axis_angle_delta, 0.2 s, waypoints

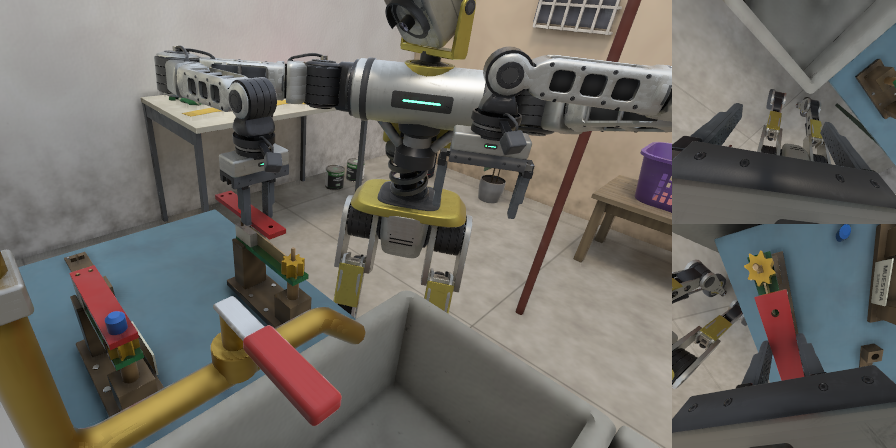R 338 -252 206, 0 -1 -100, 85 -53 0, 35. L 294 121 277, 0 0 -100, 0 -100 0, 110. Base. Camera 942 42 568, -85 -20 -49, -26 96 6

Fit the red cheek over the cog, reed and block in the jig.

right position: 1.4 3.7 -0.4; rotation: 0.78 -0.62 0.07 0.3; gripper: 0.0
left position: 0.0 0.0 0.1
base: 0.0 0.0 0.0
